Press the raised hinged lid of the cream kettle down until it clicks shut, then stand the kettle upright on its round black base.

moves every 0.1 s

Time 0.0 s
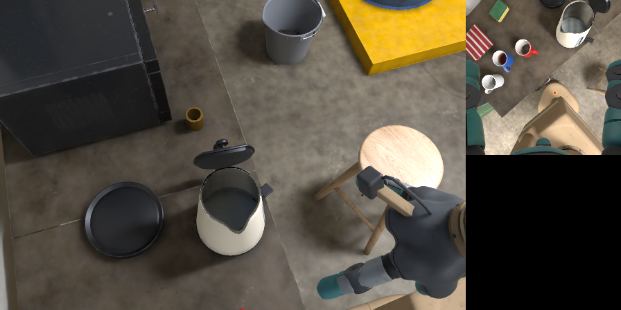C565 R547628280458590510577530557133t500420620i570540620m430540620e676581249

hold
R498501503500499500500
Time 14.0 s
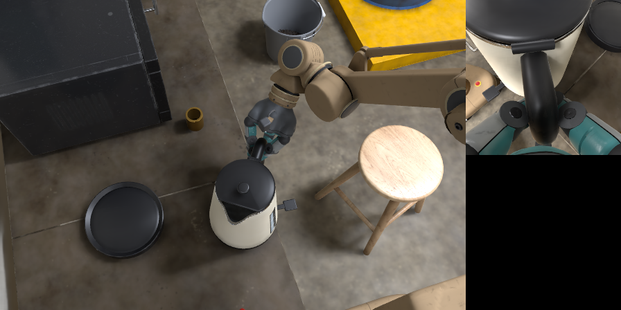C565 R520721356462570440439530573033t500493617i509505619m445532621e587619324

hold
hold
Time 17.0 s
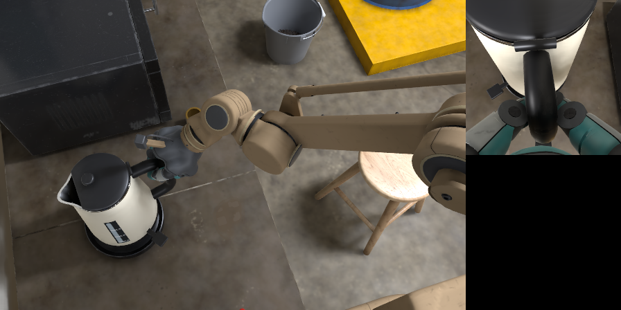C565 R467712342433571481509533594033t500492618i508505619m445532621e571612303

Rt503516486i480485477
Rt503516486i481485477
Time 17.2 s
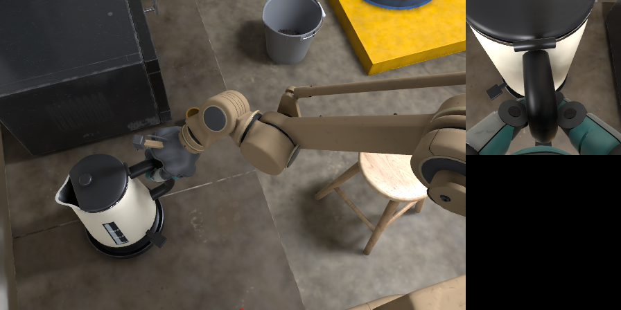C565 R466712341432571481509533594033t500492618i508505619m445532621e571612303

R503495500498500505500t503516486i481485477m525485497
Rt503516487i481485478
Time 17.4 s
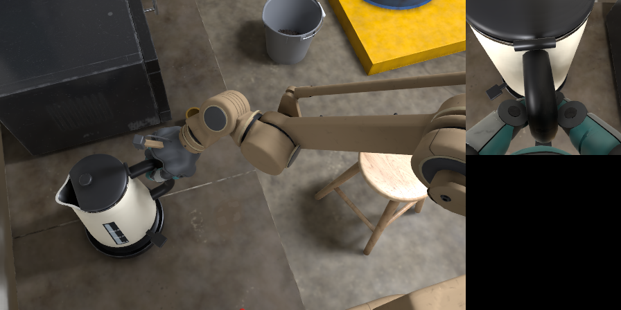C565 R466712341432571481509533594033t500492617i508505619m445532621e571612303

R502496500498501505500t503516487i481485478
R502496500497500505500t503516487i481484478
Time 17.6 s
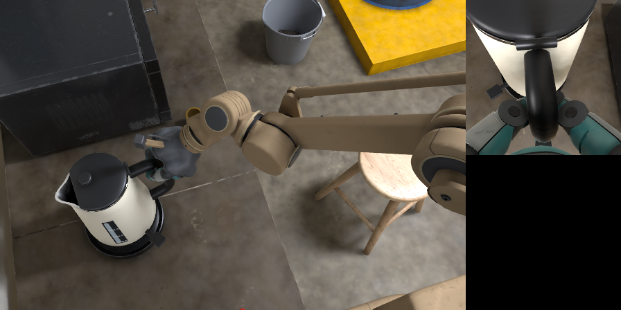C565 R466712341431570482509534594033t500492618i508505619m445532620e571613303

R502495499497500505500t503516487i481484478m524486498
R502495500498500505500t503516487i481484478
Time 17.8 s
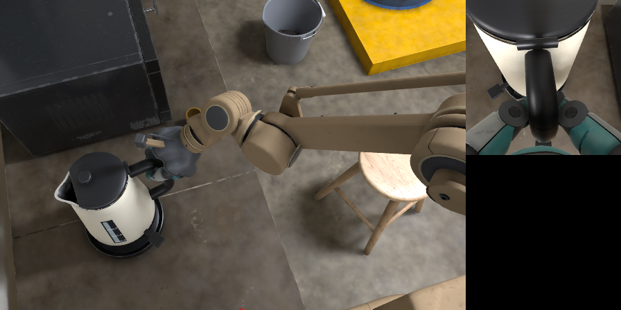C565 R466712341431570481509535593033t500492618i508505619m445532620e571613303

Rt503516487i481484478
Rt503516487i481484478
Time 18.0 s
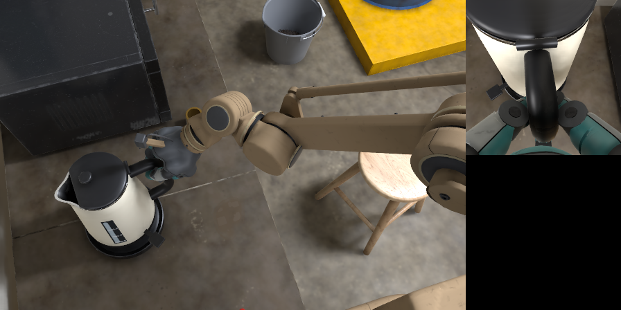C565 R466712342430569481509535593033t500492618i508505619m445532620e571613303

Rt503516487i481484478m524486498
Rt503516487i481484478
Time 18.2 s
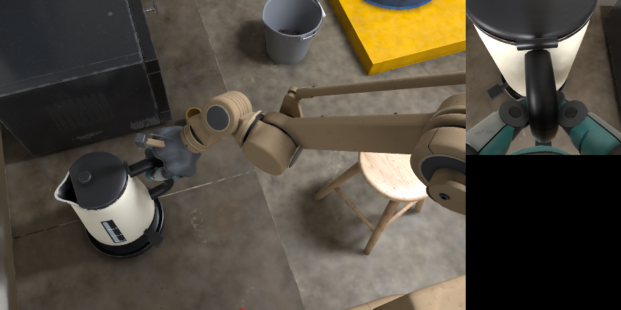C565 R466712342430569481509535593033t500492618i508505619m445532620e571613303

R503495499t503516486i481484478m523486498
R504494498t503516486i481484478
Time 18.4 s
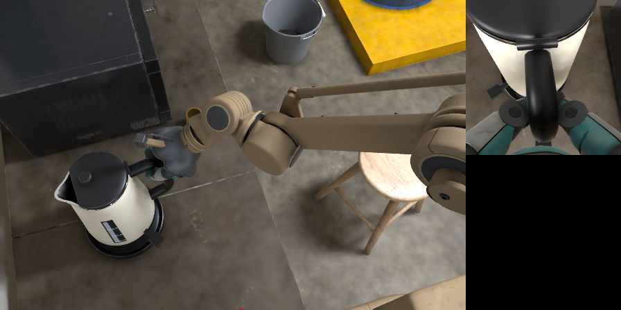C565 R466712342430569481509535593033t500492618i508505619m445532620e571613303

Rt503516487i481484478
Rt503516487i481484478
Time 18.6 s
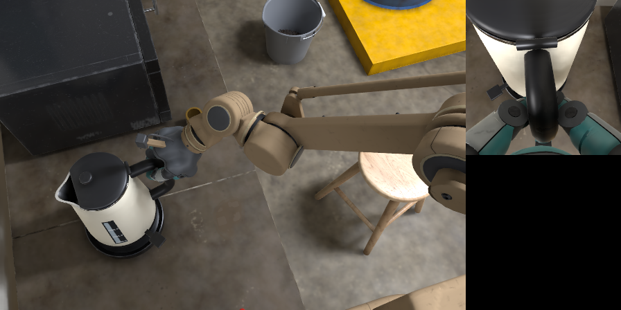C565 R466711341430569481509535593033t500492618i508505619m444532620e572612303

R502496500t504516487i481484478
Rt504516487i481484478m523487499
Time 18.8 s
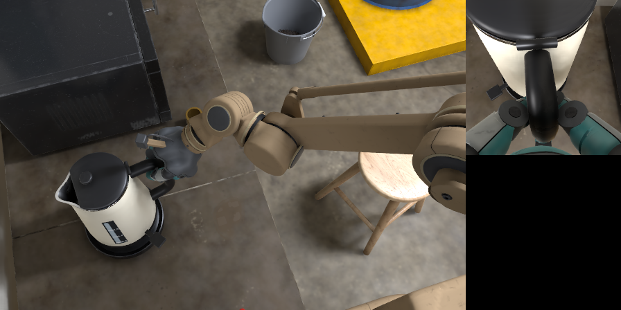C565 R466711341430569481509535593034t500492618i508505619m444532620e572612303

R503497499498500505500t504516487i481484478
R504500498499500506500t504516487i481484478m522487499
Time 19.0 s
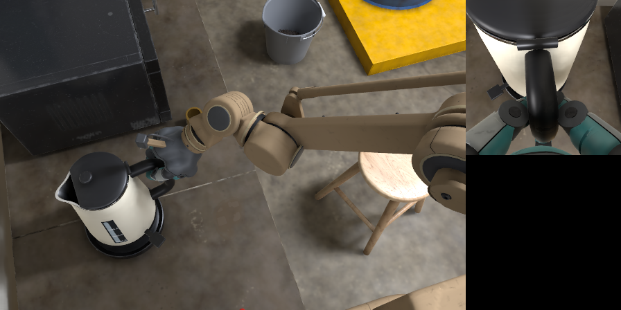C565 R466711341430569481509535593034t500492618i508505619m444532620e572612303

R505503497499500506500t504516487i481484478m522487499
R505505497499500506500t504516487i481483478m522487499
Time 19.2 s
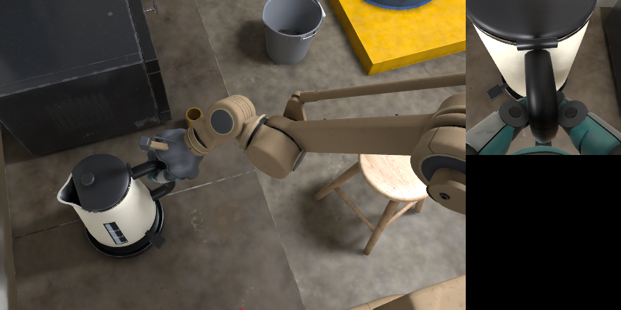C565 R467713341429568481508534594034t500492618i508505619m444532620e571613304

R504505498t504516487i481483478
R503504499t504516487i481483478
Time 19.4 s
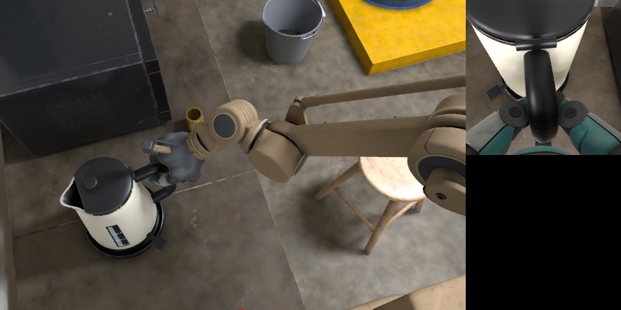C565 R467715340428567482508534594034t500492618i509505619m444532620e571614304

R502503499t504516487i481483478
R502502499t504516487i481483478m522487499
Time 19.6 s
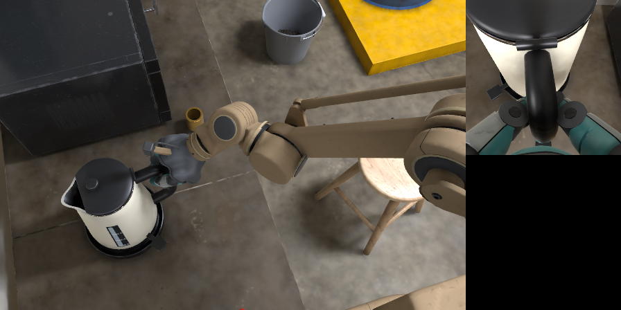C565 R467716340428567482508534594034t500492618i509505619m444532620e570615304

R502501499t504516487i481483478
Rt504516487i481483478
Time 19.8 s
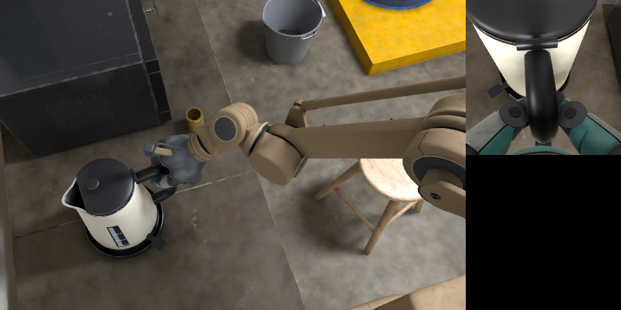C565 R467717340428567482508534594034t500492618i508505619m444532620e570616305

R501499500t504516487i481483478
Rt504516487i481483478m521487499
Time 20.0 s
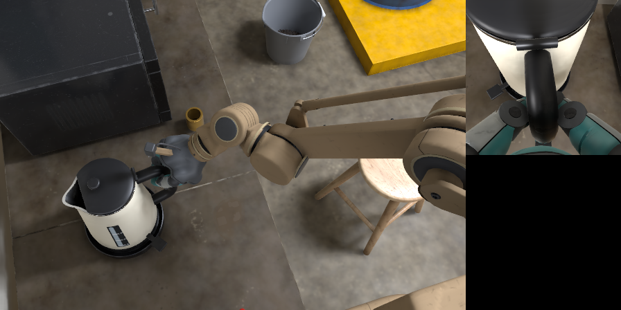C565 R468717340428567482508534594033t500492618i508505619m445532620e570616305

Rt504516487i481483478
Rt501501497i499497498m499501502
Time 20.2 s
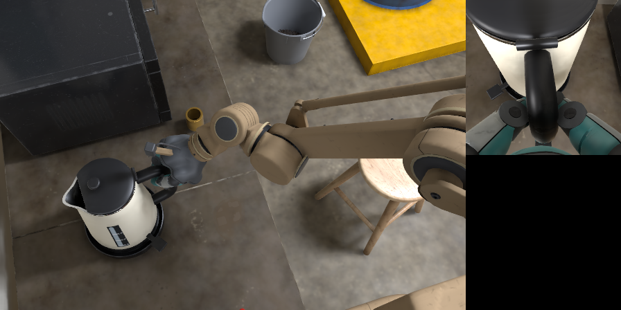C565 R468717340428567481507534594033t500492618i508505619m445532620e570616305

Rt500488503i507504503m502499503
Rm506497504
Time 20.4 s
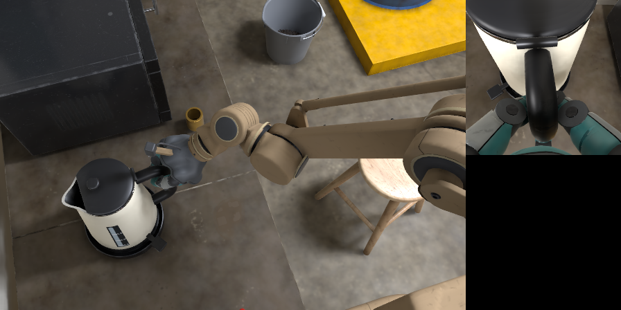C565 R468717340427566481507535594038t500489618i510506620m443533621e570616305

Rt500488502i507504503
R498503499501500498500t500488500i507504502m505497503
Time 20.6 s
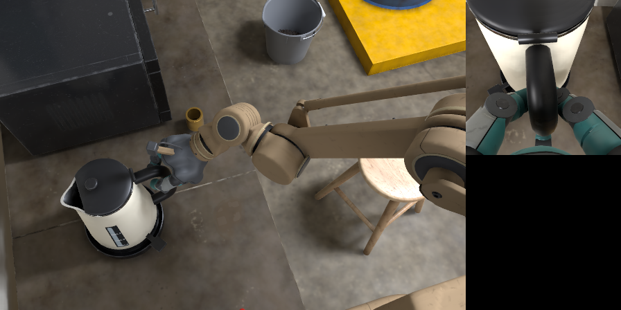C565 R468717340427565481507535593045t500482620i514508622m445532623e570616305

Rt500488499i507504502m502499502
Rt500487499i507504502m497502501
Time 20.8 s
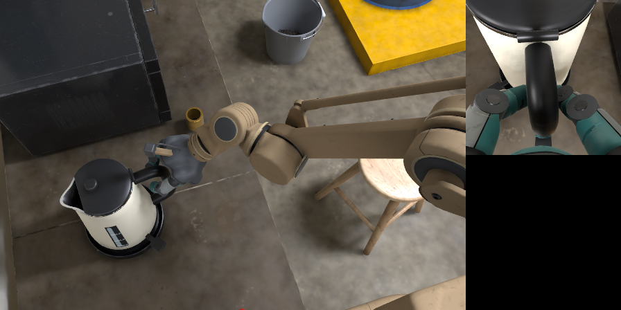C565 R468718340429568482508534594049t500477620i516509622m446531624e570616305

R499501499i508504501m491505498
Ri508504501m485509495
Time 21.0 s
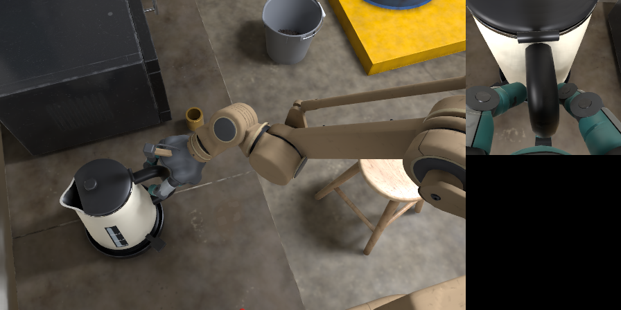C565 R468718340429568482508534594059t500469619i520512623m443533624e570616305

Ri508504501m484509493
Rt500498500i508504500m487508493
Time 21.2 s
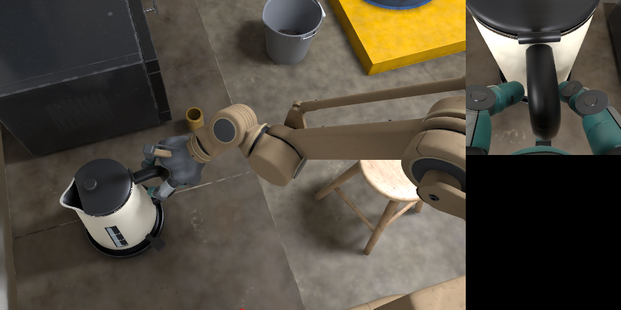C565 R467718340428567482508534594070t500466619i524514624m435538622e570616305

Rt500497501i508504500m494503497
Ri508504499m499501499
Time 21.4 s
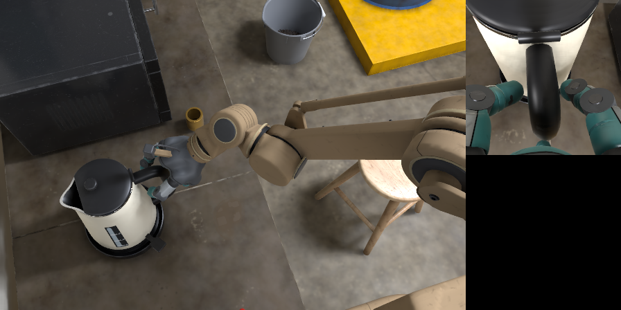C565 R467718340428567482508534594081t500465619i529517624m427542617e570616305

Rt500497500i507504499m501499501
Rt500498500i506503498m502499501
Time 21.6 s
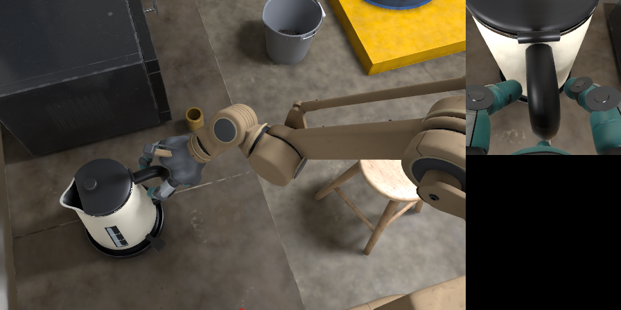C565 R467718340428567482508534594085t500463620i533519623m427542618e570616305

R500500501i503502498
Ri500500497
